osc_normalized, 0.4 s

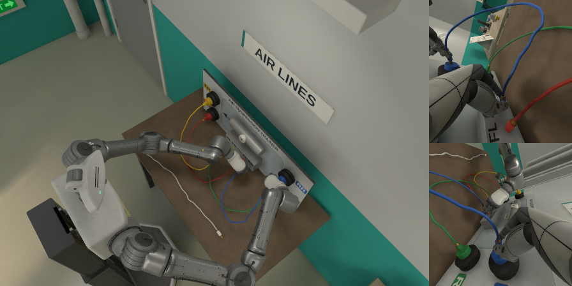R 747 -295 1032, 54 7 -84, -7 100 3, 2, tips 16 37 133, 17 62 137, 7 48 67, -11 47 60. L 741 -98 880, 52 -6 -85, 7 100 -2, 2, tips 16 -38 134, 17 -62 137, 7 -49 68, -11 -47 60. Base. Camera 131 -603 2493, 31 39 -87, 80 -61 1

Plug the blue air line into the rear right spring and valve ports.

[0.033, -0.002, -0.033, -0.006, -0.234, 0.005, 1.00, 0.001, 0.015, -0.005, 0.002, -0.011, -0.006, 0.000, 0.000, 0.000, 0.000, 0.000, 0.000, 0.071, 0.005, -0.017, 0.003, -0.055, 0.000, 1.00, -0.003, 0.006, 0.003, 0.005, -0.003, -0.002, 0.000, 0.000, 0.000, 0.000, 0.000, 0.000, 0.000, 0.000, 0.000]
